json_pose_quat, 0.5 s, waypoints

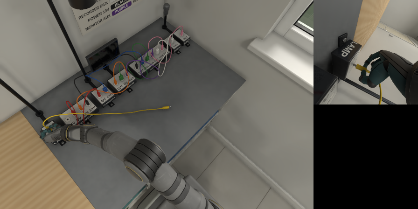R 702 191 869, 93 0 -37, 2 100 6, 2, tips 14 28 91, 18 47 92, 5 38 52. Base. Camera 218 87 1655, 29 -34 -90, -70 -71 5
{"arm": {"position": [0.702, 0.191, 0.869], "rotation": [0.560, 0.027, 0.828, 0.021], "gripper": 0.002, "thumb": [0.014, 0.028, 0.091], "index": [0.018, 0.047, 0.092], "middle": [0.005, 0.038, 0.052]}, "base": [0.000, 0.000, 0.000]}

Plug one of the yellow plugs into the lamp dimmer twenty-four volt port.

{"arm": {"position": [0.701, 0.190, 0.862], "gripper": 0.000, "thumb": [0.018, 0.046, 0.080], "index": [0.019, 0.030, 0.080]}}
